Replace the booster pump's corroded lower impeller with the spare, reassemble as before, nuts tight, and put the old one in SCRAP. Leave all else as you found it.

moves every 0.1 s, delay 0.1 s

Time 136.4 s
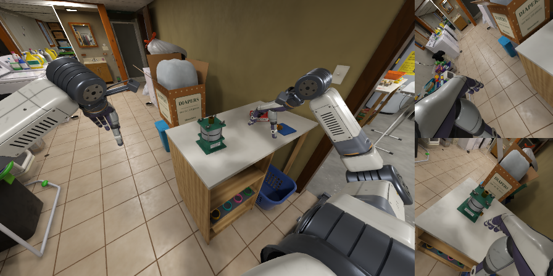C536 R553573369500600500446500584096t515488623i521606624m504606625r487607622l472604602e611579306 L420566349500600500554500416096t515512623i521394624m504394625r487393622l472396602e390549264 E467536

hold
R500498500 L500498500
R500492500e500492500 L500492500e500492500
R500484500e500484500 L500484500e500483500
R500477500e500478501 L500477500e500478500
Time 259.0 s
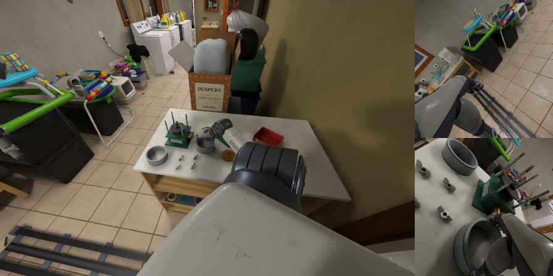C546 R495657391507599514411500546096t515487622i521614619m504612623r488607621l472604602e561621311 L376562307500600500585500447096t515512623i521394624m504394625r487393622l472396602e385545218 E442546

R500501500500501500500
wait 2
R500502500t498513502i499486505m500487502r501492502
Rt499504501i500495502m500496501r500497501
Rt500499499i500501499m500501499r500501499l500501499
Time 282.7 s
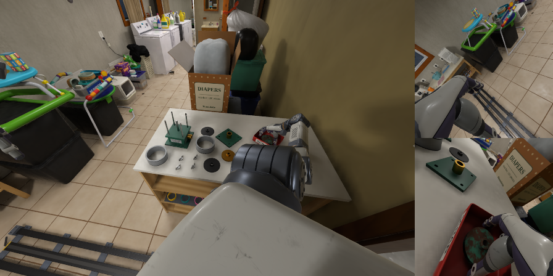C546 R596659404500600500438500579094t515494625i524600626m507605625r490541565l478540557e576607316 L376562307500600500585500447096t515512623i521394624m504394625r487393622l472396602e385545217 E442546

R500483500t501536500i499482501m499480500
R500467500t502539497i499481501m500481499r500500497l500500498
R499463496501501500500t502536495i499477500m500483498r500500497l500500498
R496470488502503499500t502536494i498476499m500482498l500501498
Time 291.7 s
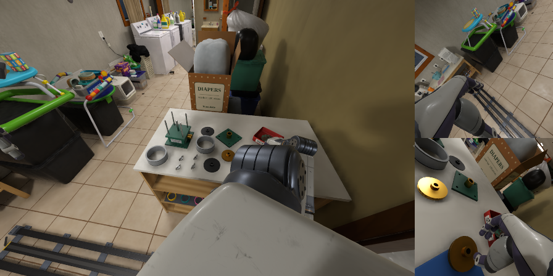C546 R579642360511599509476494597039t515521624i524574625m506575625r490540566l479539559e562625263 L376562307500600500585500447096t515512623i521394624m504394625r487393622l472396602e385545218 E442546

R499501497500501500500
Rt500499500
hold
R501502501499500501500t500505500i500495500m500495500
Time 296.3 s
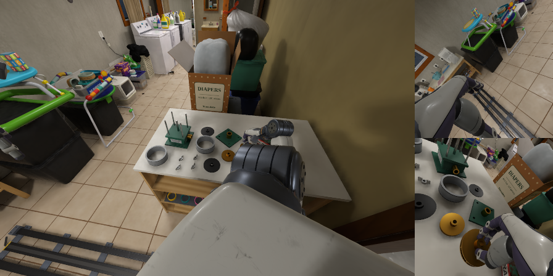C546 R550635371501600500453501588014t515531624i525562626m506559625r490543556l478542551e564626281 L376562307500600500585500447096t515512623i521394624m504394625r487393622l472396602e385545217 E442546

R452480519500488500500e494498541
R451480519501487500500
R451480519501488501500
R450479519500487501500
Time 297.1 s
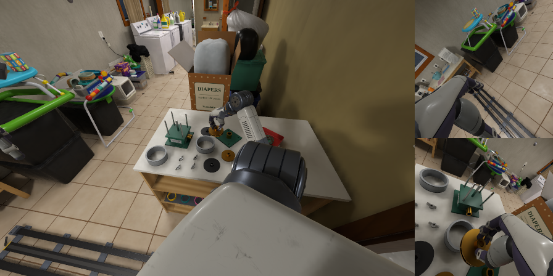C546 R507618388501600500424501565014t515531624i525561626m506559625r490543556l478542551e558619318 L376562307500600500585500447096t515512623i521394624m504394625r487393622l472396602e384545217 E442546

R451479519501487501500e477481541
R451480519501488501500
R450482519500488501500
R449485520500487501500
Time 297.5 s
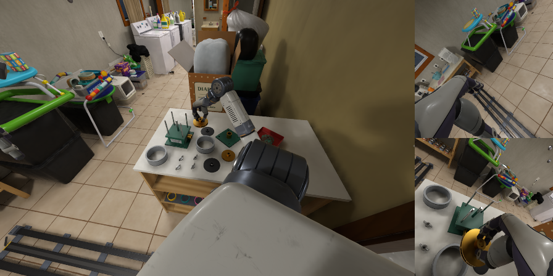C546 R486610397500600500413500550014t515531624i525561625m506558625r490543556l478542551e549610336 L376562307500600500585500447096t515512623i521394624m504394625r487393622l472396602e385545217 E442546

R449489520501487501500
R450493520501487501500e461481524
R451497519500488501500
R461505514500491501500
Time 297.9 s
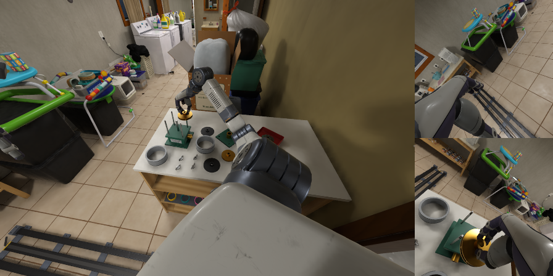C546 R465606405501600500405501533014t515531624i525561625m505558625r490543556l478542551e535600349 L376562307500600500585500447096t515512623i521394624m504394625r487393622l472396602e385545217 E442546

R474514509501493501500
R486522504
R495526501
R499519499
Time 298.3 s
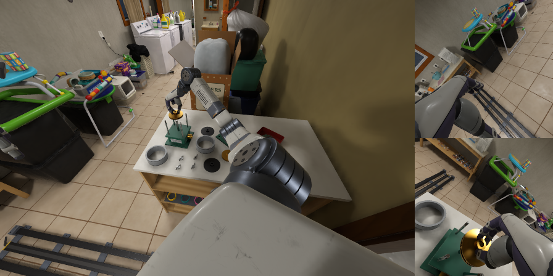C546 R453611410501600500403501523014t515531624i525561625m505558625r490543556l478542551e525597352 L376562307500600500585500447096t515512623i521394624m504394625r487393622l472396602e385545217 E442546

R500508499
hold
hold
hold
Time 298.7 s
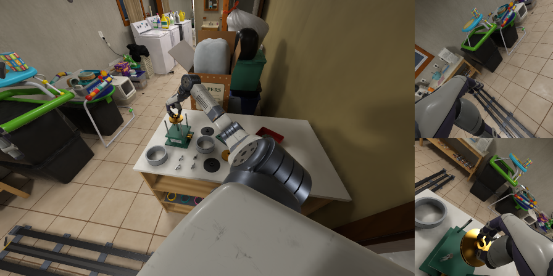C546 R453616410500600500403500523014t515531624i525561625m505558625r490543556l478542551e526600351 L376562307500600500585500447096t515512623i521394624m504394625r487393622l472396602e385545217 E442546

hold
hold
R501498499
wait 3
R500499500t503521492i496486495m500492496
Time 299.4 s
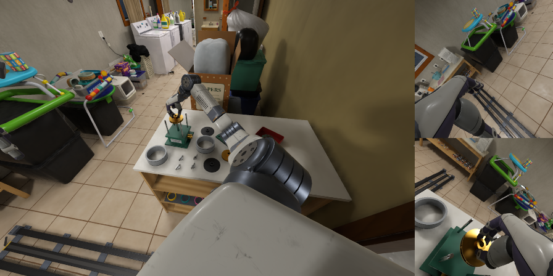C546 R453616410500600500403500523014t515531624i525561625m505558625r490543556l478542551e526600351 L376562307500600500585500447096t515512623i521394624m504394625r487393622l472396602e385545217 E442546

R500502500
R500504500
R500505499
R500505500
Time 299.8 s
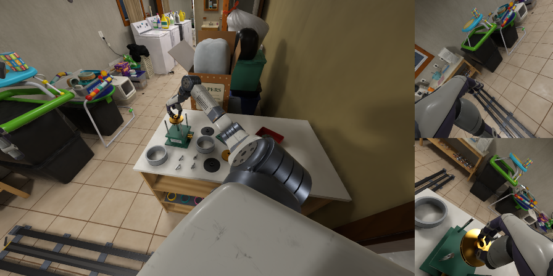C546 R453618410500600500403500523014t516531624i523562626m505558625r490543556l478542551e526600350 L376562307500600500585500447096t515512623i521394624m504394625r487393622l472396602e385545217 E442546

R500505500
R500504500
hold
hold
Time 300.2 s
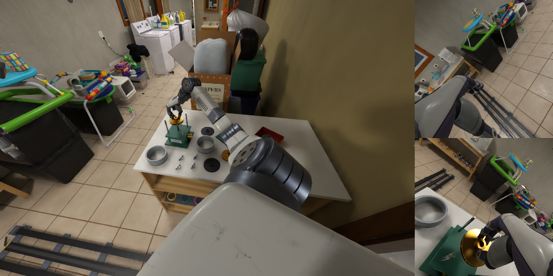C546 R453620410500600500403500523014t516531624i523562626m505558625r490543556l478542551e526601350 L376562307500600500585500447096t515512623i521394624m504394625r487393622l472396602e385545217 E442546

Rt501521493
hold
R500503499
R500510499
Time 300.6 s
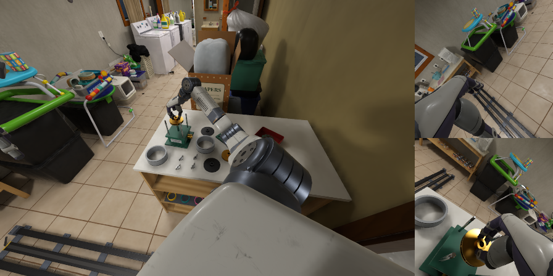C546 R453620410500600500403500523014t516531624i523562626m505558625r490543556l478542551e526601350 L376562307500600500585500447096t515512623i521394624m504394625r487393622l472396602e385545217 E442546

R501518499
R501522500
R500524500
R500524500
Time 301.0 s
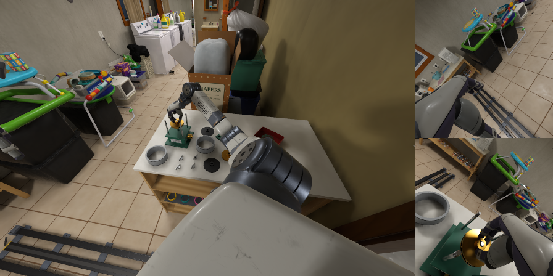C546 R453627410500600500403500523014t515531624i523562626m505559625r490543556l478542551e526603348 L376562307500600500585500447096t515512623i521394624m504394625r487393622l472396602e385545218 E442546

R501523500
R500521500
R500518500
R501515499
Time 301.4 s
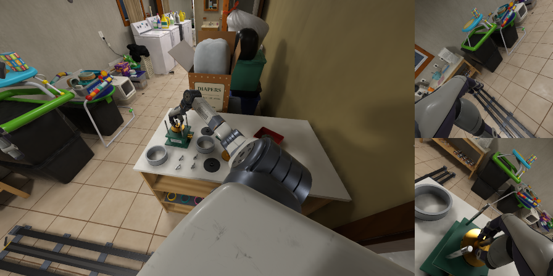C546 R453636410500600500403500523014t515531624i523562626m505559625r490543556l478542551e527606346 L376562307500600500585500447096t515512623i521394624m504394625r487393622l472396602e385545218 E442546

R500511500
R500506500
hold
Rt501521493i498486495
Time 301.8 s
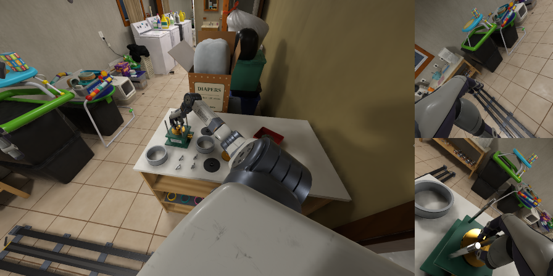C546 R453639410500600501403499523014t515531624i523562626m505559625r490543556l478542551e526607345 L376562307500600500585500447096t515512623i521394624m504394625r487393622l472396602e385545218 E442546

hold
Rt500513496i499491497m500495498
Rt500502500i500499500m500499500
R500501500t500498500i499502500m500502500
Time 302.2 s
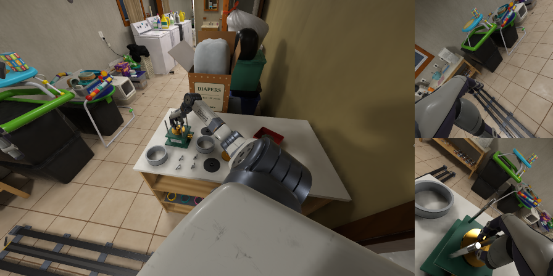C546 R453639410500600500403499523014t515531624i524562626m505559625r490543556l478542551e527607345 L376562307500600500585500447096t515512623i521394624m504394625r487393622l472396602e385545218 E442546

Rt501496500i499504500m500504500
R500501500t501493500i500508500m500509500r500499501l500499501
Rt501486500i500514500m500517500r501497503
R500496500t500485500i500515499m501513500r500498506l501498505
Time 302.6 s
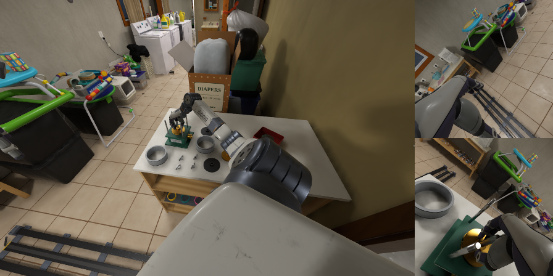C546 R453639410500600500403500523026t515526624i523567625m505566625r490542557l478541551e526607345 L376562307500600500585500447096t515512623i521394624m504394625r487393622l472396602e385545218 E442546

R500487500t500488499i500512499m501506500l501499504
R500474501t500499500i500503500r500500503l501498503
R500461501t500504500i500497500r500500502l500500504
R500453500i500495501r500500502
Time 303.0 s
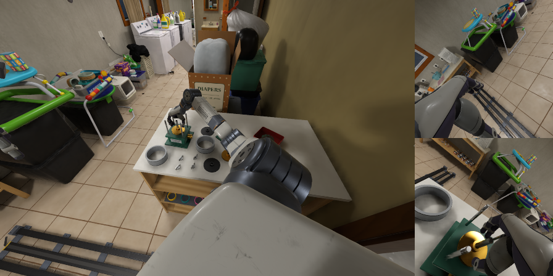C546 R453631410500600500403500523049t515514624i523580625m506576625r490540562l479539556e527605346 L376562307500600500585500447096t515512623i521394624m504394625r487393622l472396602e385545217 E442546

R500450499r500500502
R502455498r500500502
R506466495r500500502
R512479488499502500500
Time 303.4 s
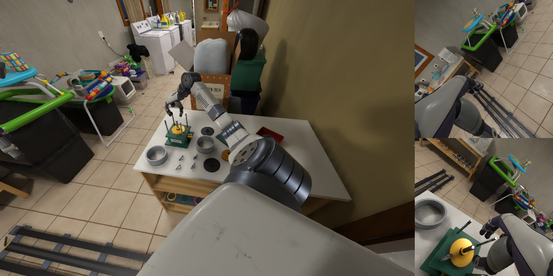C546 R454612409500600501403500523043t515517624i523576626m506576625r490540565l478539559e526599351 L376562307500600500585500447096t515512623i521394624m504394625r487393622l472396602e385545217 E442546

R521490479499504500500e520510491
R529497472500504500500e529516484
R534501466500504500500e534519479
R536505464500505500500e535521474
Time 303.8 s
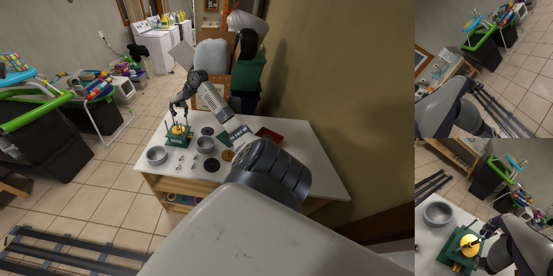C546 R463608400500600501404499528043t515518624i523576626m506576625r490540566l478540559e534602348 L376562307500600500585500447096t515512623i521394624m504394625r487393622l472396602e385545217 E442546

R536513464499505500500e532523469
R534520466499505500500e529524465
R532528468499505499500e526525460
R529532471499504499500
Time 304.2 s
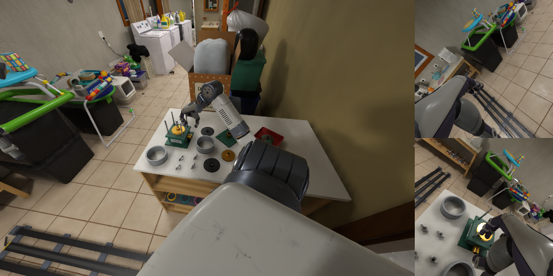C546 R478614385499600501406499535043t515518624i523576626m506576625r490540566l478540559e548611335 L376562307500600500585500447096t515512623i521394624m504394625r487393622l472396602e385545217 E442546

R528535472499504500500
R528535473500504500500
R528535472500504499500
R527535473500504499500
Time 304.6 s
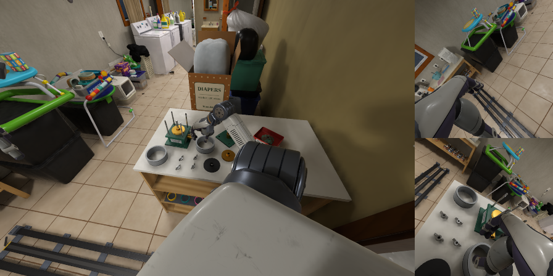C546 R490629373499600500409499541043t515518624i523576626m506576625r490540566l478540559e558621315 L376562307500600500585500447096t515512623i521394624m504394625r487393622l472396602e385545217 E442546

R527535473499504500500
R526533474500503500500
R522528477500503500500
R516521483e504501466
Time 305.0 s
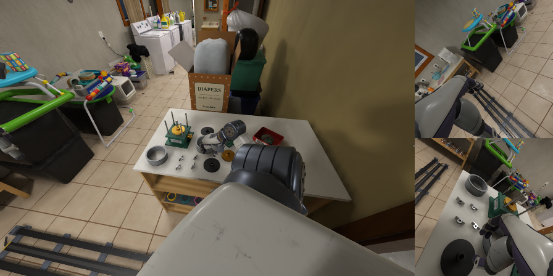C546 R502643361500600500411500546043t515518624i523576626m506576625r490540566l478540559e565624292 L376562307500600500585500447096t515512623i521394624m504394625r487393622l472396602e385545217 E442546

R508510492500501500500
hold
hold
hold
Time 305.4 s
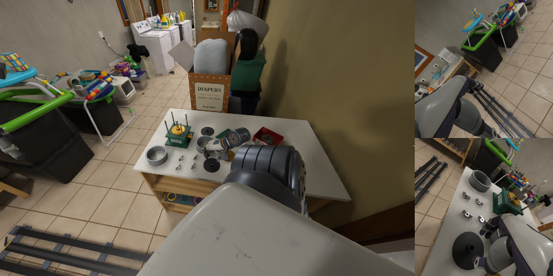C546 R505647358499600500412499547043t515518624i523576626m506576625r490540566l478540559e566624283 L376562307500600500585500447096t515512623i521394624m504394625r487393622l472396602e385545217 E442546

hold
R499511500t500503500i500496499m500497500
R498522500t500504500i500494499m500496500
R498524500t500504500i500495500m500496500
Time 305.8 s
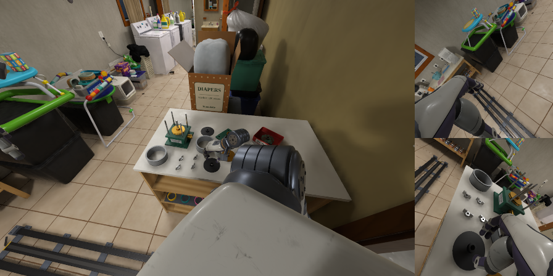C546 R504650358500600500412500547040t515519624i523573625m506574625r490540566l478540559e566625283 L376562307500600500585500447096t515512623i521394624m504394625r487393622l472396602e384545218 E442546

R499520500t500504500i500496500m500496500
R500516500i500496500m500496500
R500513500t500503500i500496500m500496500
R500507500t500503500i500496500m500496500
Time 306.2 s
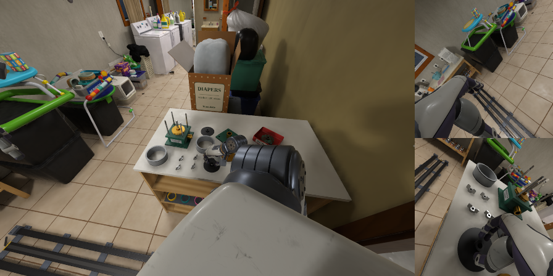C546 R504658358500600500412500547030t516523624i523567625m506569625r490540566l478540559e565625280 L376562307500600500585500447096t515512623i521394624m504394625r487393622l472396602e385545217 E442546

R500502500t499503500i500496500m500496500
Rt499504500i500496500m500496500
Rt500504500i500496500m500496500
Rt500504500i500496500m500496500
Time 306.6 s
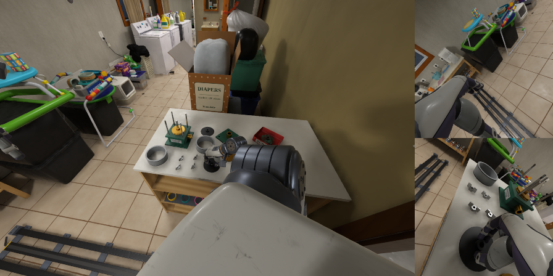C546 R504659358500600500412500547022t515526624i523563625m506564625r490540566l478540559e565625279 L376562307500600500585500447096t515512623i521394624m504394625r487393622l472396602e385545218 E442546

Rt500504500i500501500m500495500
Rt500499500m500495500
Rt500505499i500496499m500499499
Rt501513496i499492498m500496497r500501498l501500498
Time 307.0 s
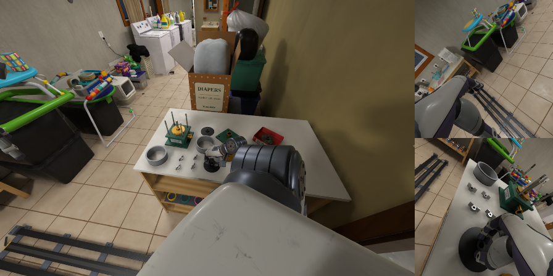C546 R504659358500600500412500547020t515527625i523563625m506560626r490540566l478540559e565625279 L376562307500600500585500447096t515512623i521394624m504394625r487393622l472396602e385545218 E442546

Rt502520494i499490497m500493496r500500497
Rt501515496i499493498m500494497r500500497l501500497
Ri499492498r500500497
Rr500500497l500500498
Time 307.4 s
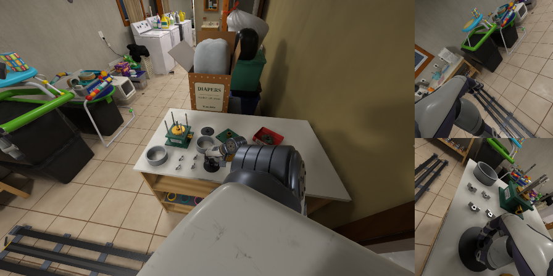C546 R504659358500600500412500547016t515530624i524561625m507560625r490540563l479540556e565625279 L376562307500600500585500447096t515512623i521394624m504394625r487393622l472396602e385545217 E442546

R500501501r500500497l500500498
hold
Rt502515496m499494498r500501497l500501498
Rt502517495i498491497m499493497l500501498
Rt503519494i498490497m499492497r500501498l500501498
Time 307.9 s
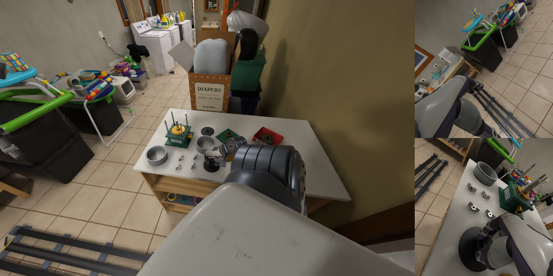C546 R504659358499600500412499547016t515530624i524560625m506560625r490540559l479540554e565625279 L376562307500600500585500447096t515512623i521394624m504394625r487393622l472396602e385545218 E442546

R499495500t503520493i498489496m500491496r500501498l500501498
R499485501500500499500t503521493i498488496
R496474505500499499500t502515496i498491497m500494498r499501499l500501499
R489467511500498500500r499502499e497501528
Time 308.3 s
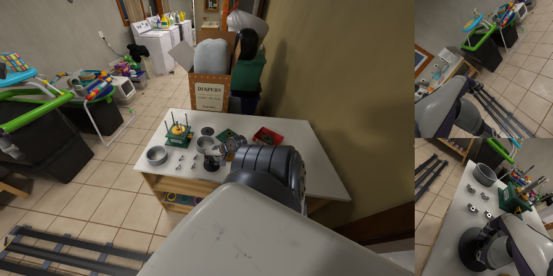C546 R504656358500600500412500547015t515530624i524560626m507559625r490542556l478541551e565625280 L376562307500600500585500447096t515512623i521394624m504394625r487393622l472396602e385545217 E442546

R482463517500497500500e491501540
R477462523499497500500
R474462526499497500500
R473463527500496500500
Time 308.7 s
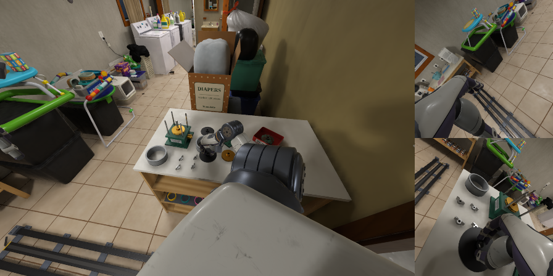C546 R497641365500600500410500544016t515529624i524560626m506559625r490543556l478542551e562625297 L376562307500600500585500447096t515512623i521394624m504394625r487393622l472396602e384545218 E442546

R473462527500496500500
R473462527500496500500
R473462527500496501500
R473463527500496501500
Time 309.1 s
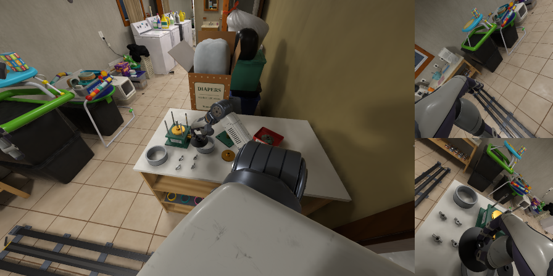C546 R485625377500600500408501538016t515529624i524560626m506559625r490543556l478542551e555620320 L376562307500600500585500447096t515512623i521394624m504394625r487393622l472396602e384545217 E442546

R471466529500496500500
R469473531501496500500t502516495e472476539
R466481534501496501500t502518495i498489497m499493497e468477534
R463489536500495501500t502520493i498488496m499492496e467477530
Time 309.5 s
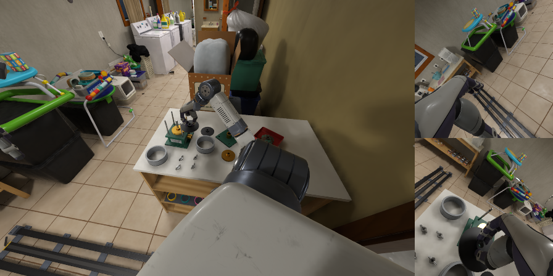C546 R473611389500600499406501533016t515529624i524560626m506560625r490543556l478542551e545609339 L376562307500600500585500447096t515512623i521394624m504394625r487393622l472396602e384545217 E442546

R463496536500495500500t502521493m500491496e465478525
R465499535501495500500
R472505528501496501500
R480514519501497501500
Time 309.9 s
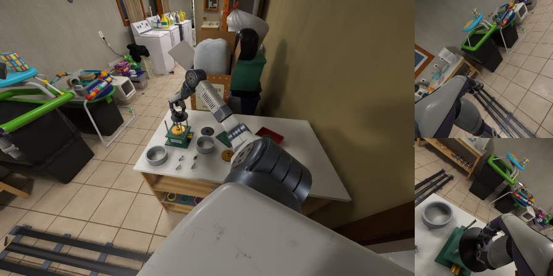C546 R458608404501600499403501526015t515530624i524560626m507559625r490543556l478542551e530600350 L376562307500600500585500447096t515512623i521394624m504394625r487393622l472396602e385545217 E442546

R489522510
R495527503
R499523500t502518495i498489496m499493497
R501512500t502514496i499491497m499495498
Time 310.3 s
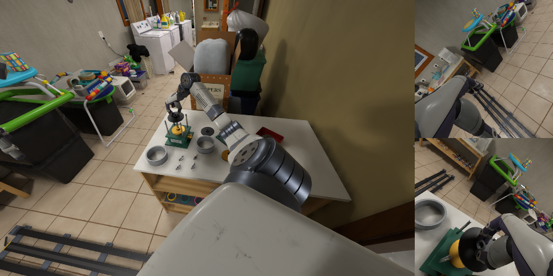C546 R452616410500600500403500523015t515530624i524560626m507559625r490543556l478542551e525599351 L376562307500600500585500447096t515512623i521394624m504394625r487393622l472396602e385545217 E442546

hold
Rt502515496
hold
hold
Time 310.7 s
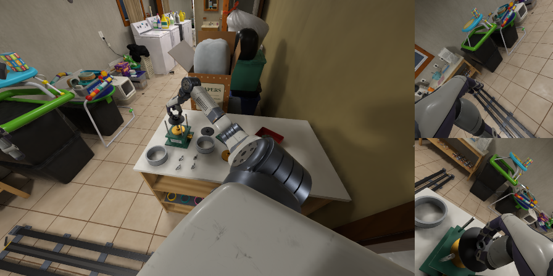C546 R453619410500600500403500523015t515529624i524560626m506559625r490543556l478542551e526601350 L376562307500600500585500447096t515512623i521394624m504394625r487393622l472396602e385545217 E442546

hold
R500502499
R500503498
R500504499
R500505500
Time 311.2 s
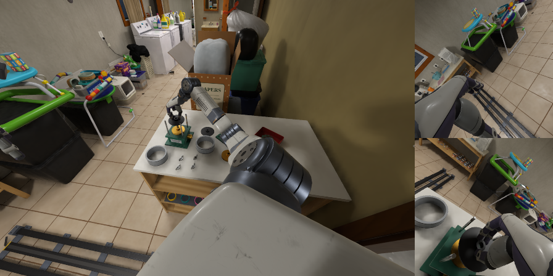C546 R453620410500600500403500523015t515529624i524560626m506559625r490543556l478542551e526601350 L376562307500600500585500447096t515512623i521394624m504394625r487393622l472396602e385545217 E442546

R500506500
R500505500
R500503500
hold
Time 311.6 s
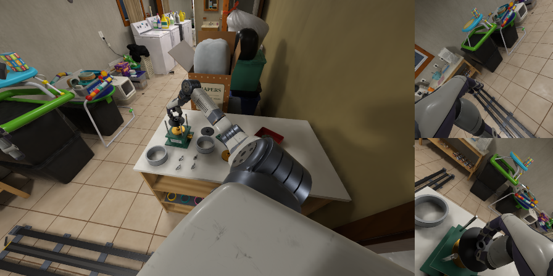C546 R453622410500600500403500523015t515529624i524560626m506559625r490543556l478542551e526602349 L376562307500600500585500447096t515512623i521394624m504394625r487393622l472396602e385545217 E442546

hold
R500508500
R500516500
R500521500
